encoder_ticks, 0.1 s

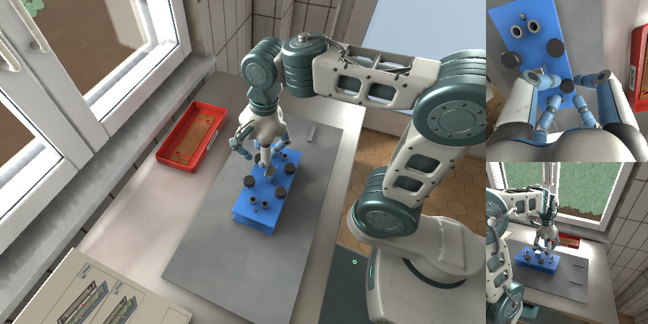R joints -4 9 -3 108 0 75 51, 534 -10 1030, 0 0 -100, 56 -83 0, 38, tips 0 -28 158, 29 0 157, 0 29 158, -29 0 157. Torso joints 557. Base. Camera 380 379 1570, 27 -52 -81, -89 -45 -2
1997,2147,2016,3279,2049,2896,2633,38,0,-28,158,29,0,157,0,29,158,-29,0,157,557,0,0,2048

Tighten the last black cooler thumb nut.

1997,2148,2019,3294,2049,2879,2633,39,0,-29,158,29,0,158,0,29,158,-28,0,158,557,0,0,2048
